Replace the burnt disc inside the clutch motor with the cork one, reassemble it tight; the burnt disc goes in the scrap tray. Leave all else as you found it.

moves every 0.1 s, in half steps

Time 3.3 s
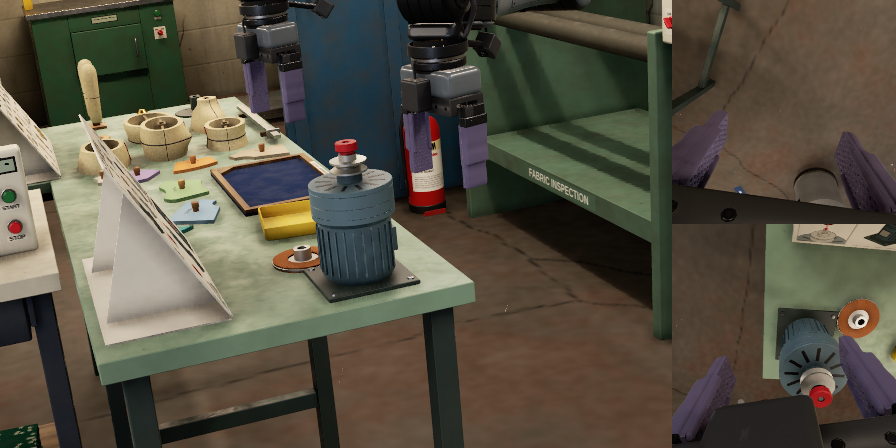C518 R471585647500600500447500585094e500542732 L525592573500600500553500415094e573546650

hold
E497500
E482501
E455503
E422505
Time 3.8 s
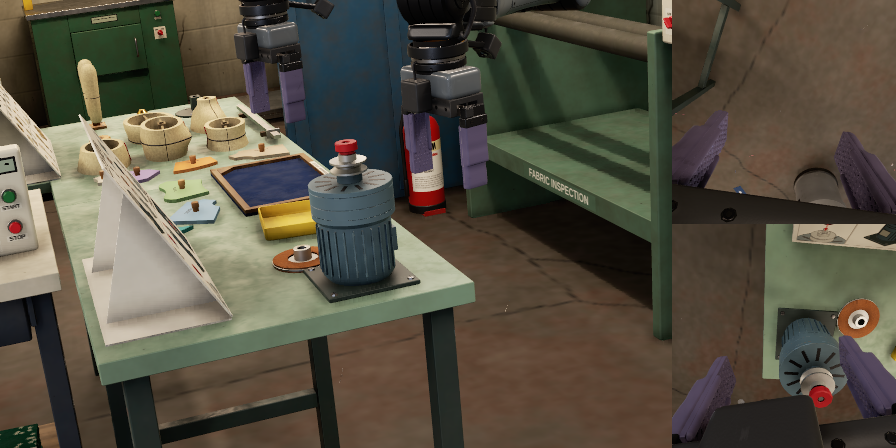C518 R471585647500600500447500585094e500542732 L525592573500600500553500415094e573546650

E392507
E370509
E359509
E360509
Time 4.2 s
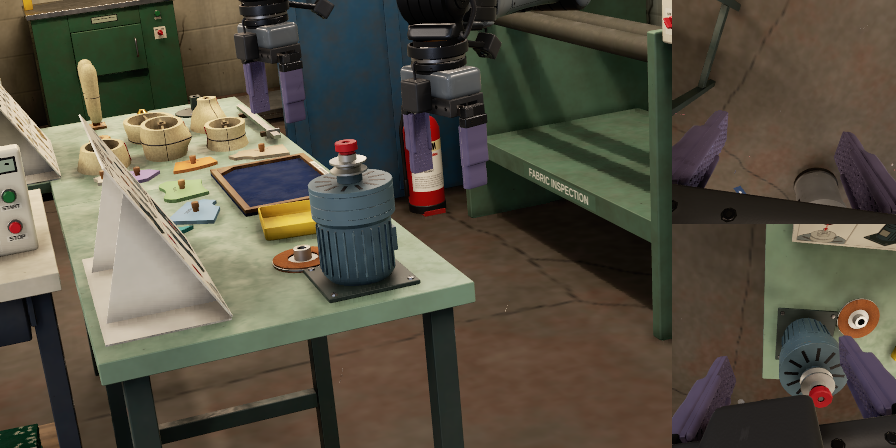C518 R471585647500600500447500585094e500542732 L525592573500600500553500415094e573546650

E374508
E398507
E431505
hold
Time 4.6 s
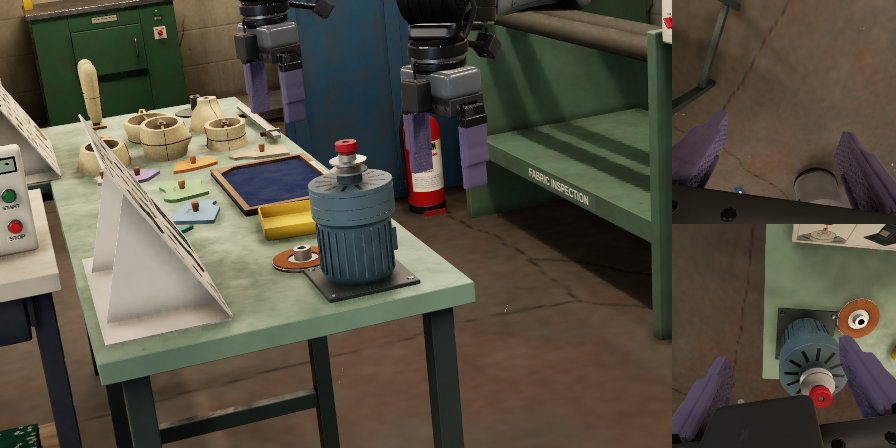C518 R471585647500600500447500585094e500542732 L525592573500600500553500415094e573546650

hold
hold
hold
hold
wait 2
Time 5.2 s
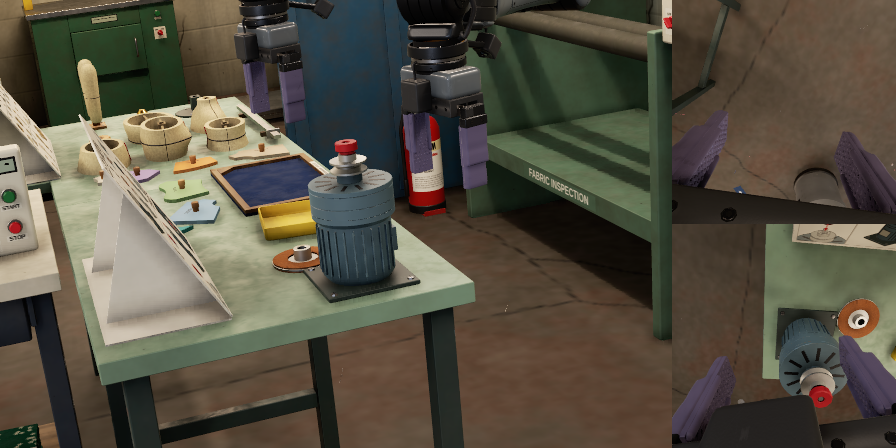C518 R471585647500600500447500585094e500542732 L525592573500600500553500415094e573546650

R498504523 L493502523500526500468
R495508547 L485504550500554500500
R493514574 L479508578500578500500
R492516589 L474508591500598500500
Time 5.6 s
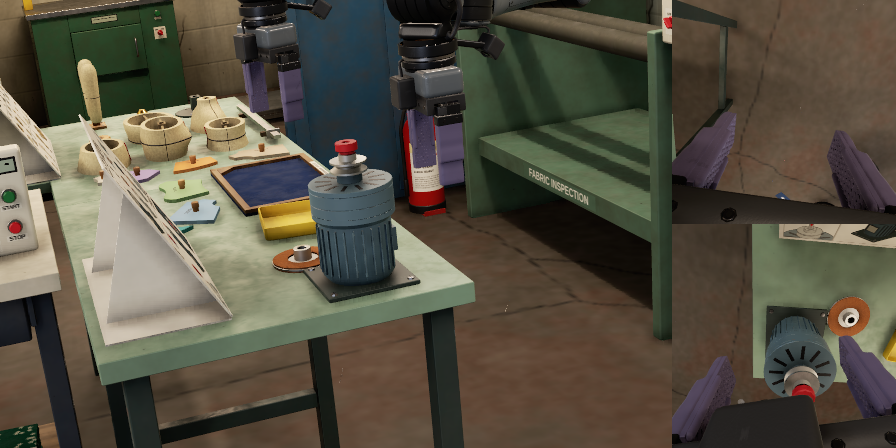C518 R470586657500600500447500585094e502544741 L522593583500600500518500402074e576545656

R491518597 L472506598500606500500
R491518597 L470506598500608500500
R491518597 L470508596502608501500
R491518597 L472508598502606501500
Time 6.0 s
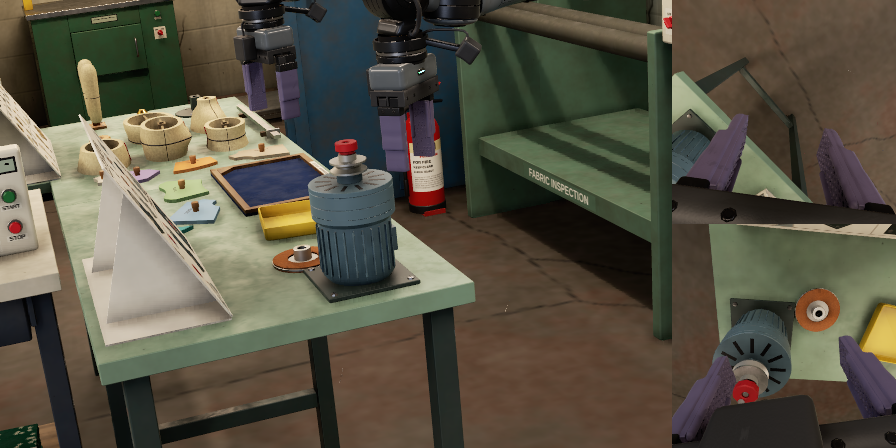C518 R468590678500600500447500585094e510545758 L515595605500600500439500421062e581544664

R491518599 L471508600502606501500
R491518597 L472508598500606500500
R490518595 L470508598500606500500
R490516595 L472508598502606501500
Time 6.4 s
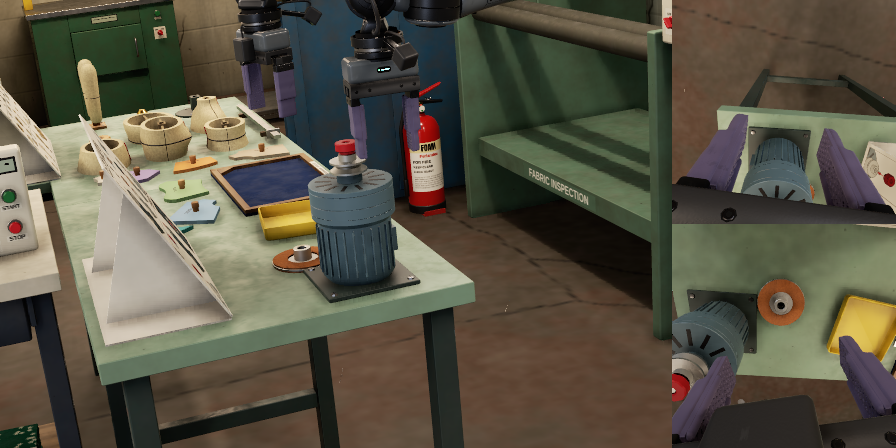C518 R465594700500600500447500585094e522543771 L508597627500600499400500491062e586543665

R490516595 L472506598502606501500
R492516591 L472508598500606500500
R495512571 L470508596500606500500
R494508549 L470508598502608501500
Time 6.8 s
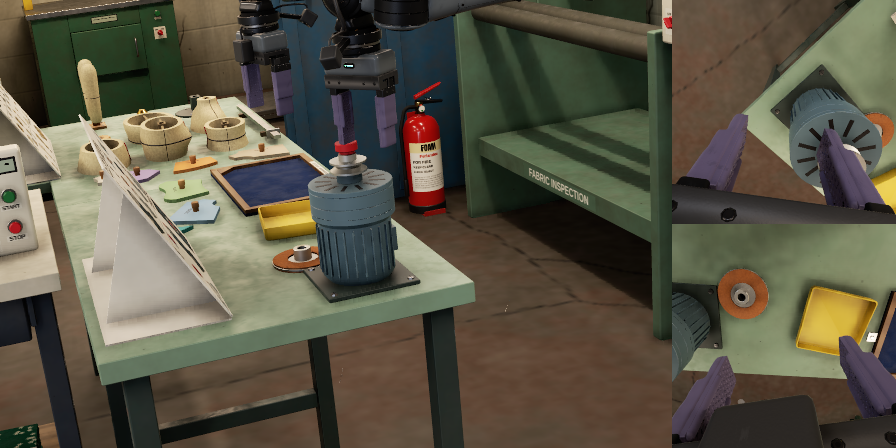C518 R463597719500600500447501585094e536539773 L501598649500600499427501568062e584544663

R496504526 L470506598502606501500
L472506592500602500500
L478506571500586500500e467502498
L484504549501564498500e480502497
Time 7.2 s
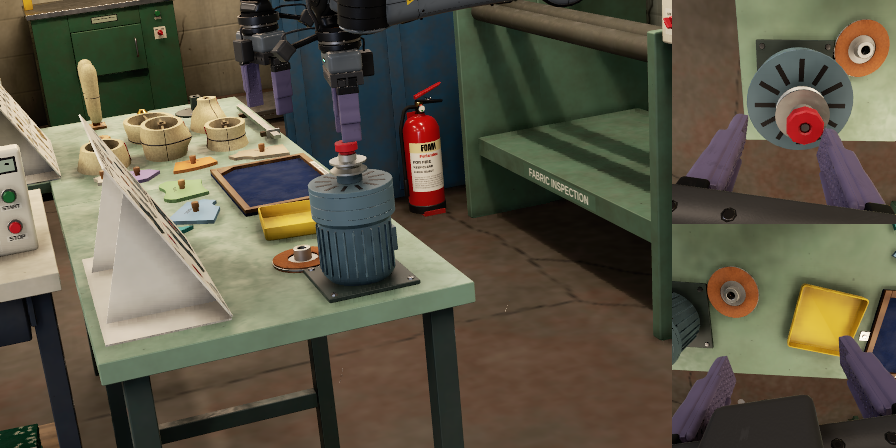C518 R462598723500600500447500585094e538538773 L495600668499600499494501600062e576545662

L493502525501534498500
L499500508
L500500500502500501500
hold
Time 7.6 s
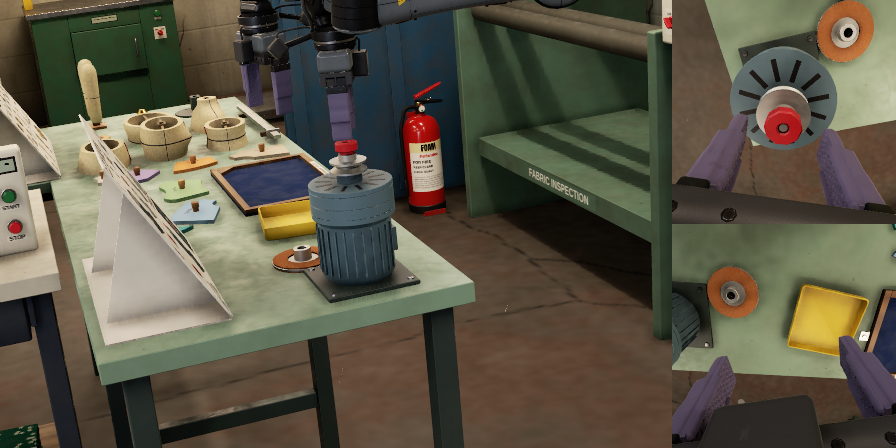C518 R462598723500600500447500585094e537538773 L494600672500600500510500600062e574545662

L500504500500498500486
L500518500
L501534498500500500500
L499536497
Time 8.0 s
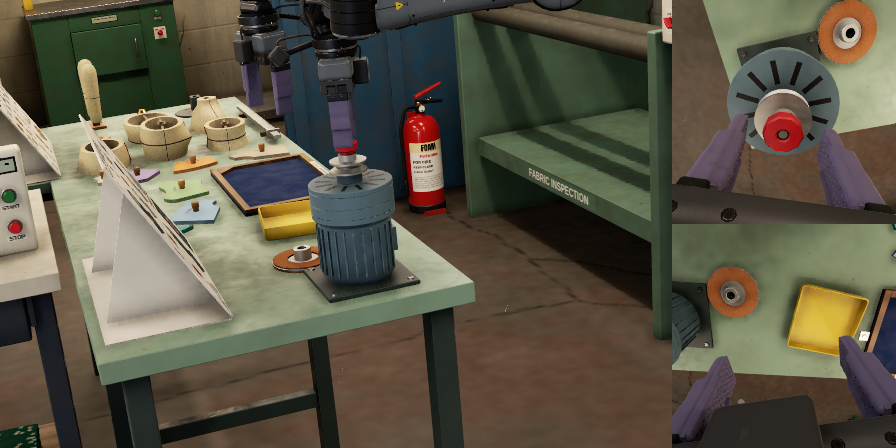C518 R462598723500600500447500585094e537538773 L494604672500600500509500600062e574545656

L500532500502500501500
L500518500
hold
L499500502
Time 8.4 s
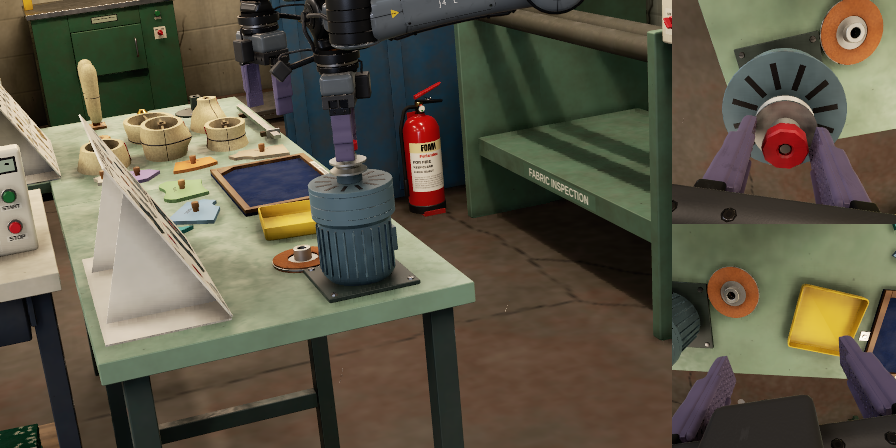C518 R462598723500600500447500585094e537538773 L494608671500600500509500600048e572546650

L499500502500500500460
L500500500500500500460
L500500500500500500466
hold
hold
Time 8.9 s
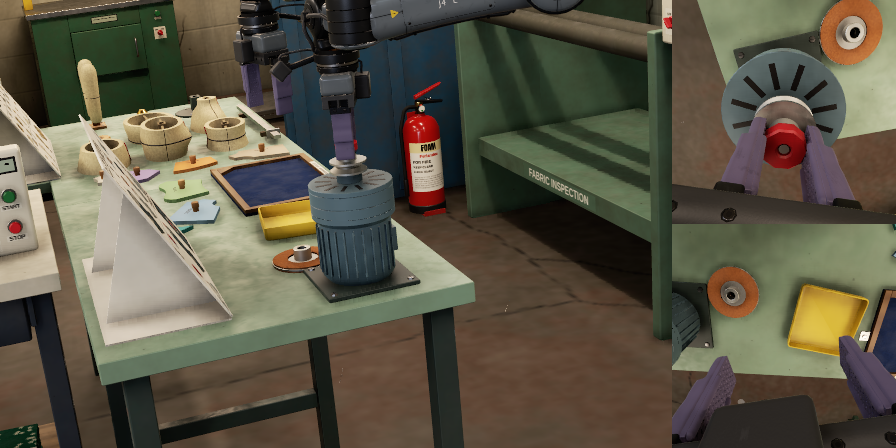C518 R462598723500600500447500585094e537538773 L494608671500600500509500600032e572546650

hold
L500498500500484500500
L500496500500464500500
L500494500500434500500
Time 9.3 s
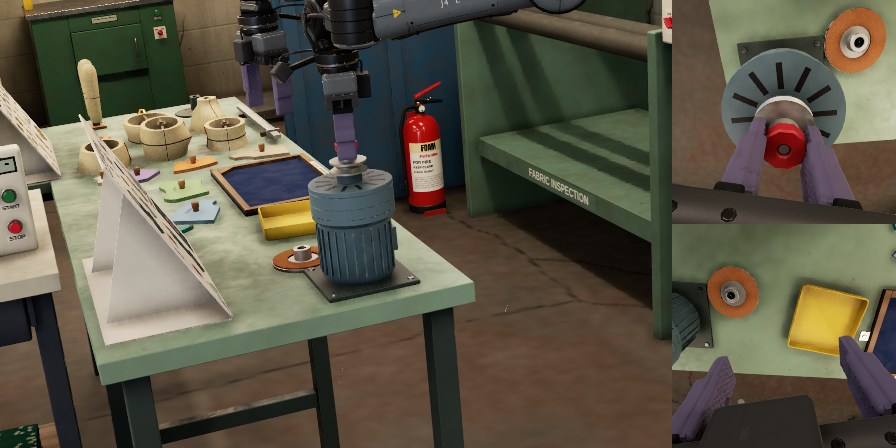C518 R462598723500600500447500585094e537538773 L494608671500600500491500600032e573546650

L500494500500406500500
L500494500500394500500
L500494500500392500500
L500494500500394500500
